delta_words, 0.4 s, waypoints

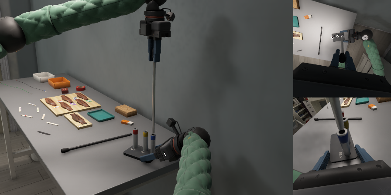R 17 528 939, -73 50 47, 54 0 84, 80. L 26 172 949, 0 100 0, 58 0 -82, 17. Camera 545, 0 31 95, 100 -1 0

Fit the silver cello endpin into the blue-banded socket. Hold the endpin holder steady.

R away 1 tipaway 0 close 10 L left 1 down 5 tipaway 0 close 17
